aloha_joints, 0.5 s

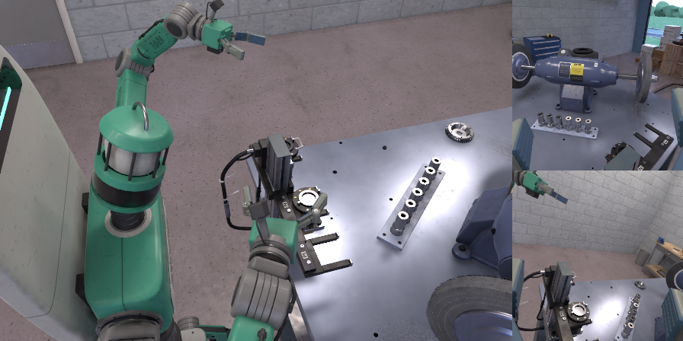R joints 162 64 66 125 -30 -22 162, 350 -139 566, 41 91 -7, 91 -40 11, 116. L joints 153 84 82 120 -68 -49 -152, 395 344 562, 79 -61 -11, -57 -78 24, 116. Torso joints 338. Base. Camera 186 -619 1172, 15 66 -74, 98 -21 1
[2.672, 1.465, 1.440, 2.097, -1.183, -0.860, -2.651, 1.00, 2.825, 1.118, 1.144, 2.177, -0.524, -0.378, 2.827, 1.00, 0.338, 0.000, 0.000, 0.000]

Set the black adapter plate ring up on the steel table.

[2.644, 1.387, 1.391, 2.043, -1.214, -0.951, -2.620, 1.00, 2.823, 1.118, 1.145, 2.176, -0.523, -0.379, 2.825, 1.00, 0.338, 0.000, 0.000, 0.000]
